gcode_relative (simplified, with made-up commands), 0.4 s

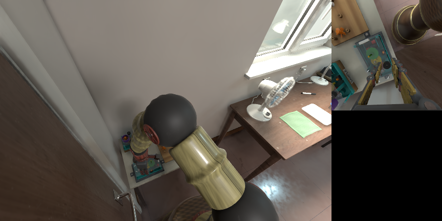R 396 244 95, 0 0 -100, -99 12 0, 32. Camera 54 182 977, 66 -12 -74, -17 -99 0

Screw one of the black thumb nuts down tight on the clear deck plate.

G91 G1 X0.4 Y1.0 Z0.2 A0.2 B0.4 C45.2 S32.1
